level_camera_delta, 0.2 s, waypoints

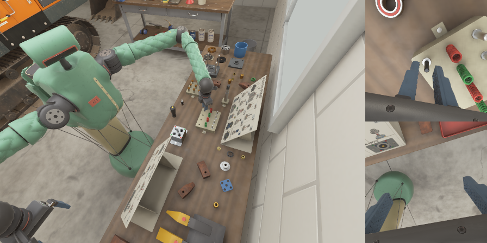R -500 625 19, 0 100 0, -42 0 -91, 110. L 83 911 727, 0 100 0, 40 0 -92, 22. Base. Camera 984, -7 83 56, 100 8 0

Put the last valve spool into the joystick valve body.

R499500500500500500500 L500507500500501500500 B500500500
